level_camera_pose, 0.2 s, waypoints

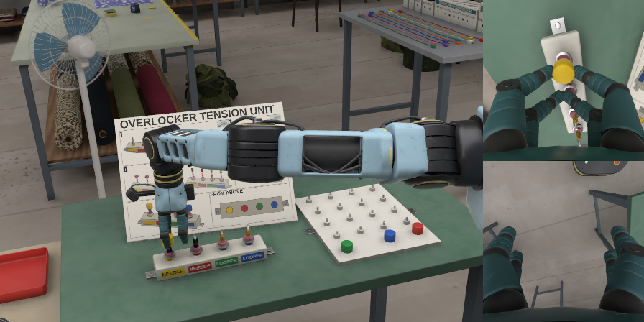R 828 490 1140, 0 100 0, -100 0 3, 112, tips 19 -66 131, 19 66 131, -19 66 131, -19 -66 131. L -178 682 1086, 0 100 0, -6 0 100, 17, tips 19 17 130, 19 -17 131, -19 -5 130, -19 5 130. Base. Camera 770, -2 42 91, 100 5 0
R707623535500600500400500503112t500500500i500500500m500500500r500500500 L455670522500600500494500600017t500500500i500500500m500500500r500500500 B500500500

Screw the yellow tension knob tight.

L455670519501600500547500588003t500479491i500533481m500529478r500469478
